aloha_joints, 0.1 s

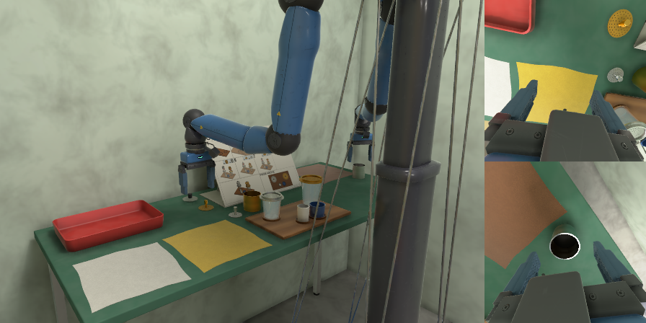R joints 45 25 58 0 -83 -15, 430 -568 93, 0 1 -100, -51 -86 0, 94. L joints 18 1 100 0 -101 -18, 424 328 144, 0 0 -100, -1 -100 0, 93. Torso joints 842. Base. Camera -635 949 552, 77 -59 -26, -61 -79 -1
[0.317, 0.020, 1.741, 0.002, -1.765, -0.322, 0.99, 0.792, 0.439, 1.005, 0.004, -1.448, -0.258, 1.00, 0.842, 0.000, 0.000, 0.000]

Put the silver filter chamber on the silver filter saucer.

[0.317, 0.020, 1.741, 0.001, -1.765, -0.322, 0.99, 0.790, 0.440, 0.999, 0.003, -1.443, -0.257, 1.00, 0.842, 0.000, 0.000, 0.000]
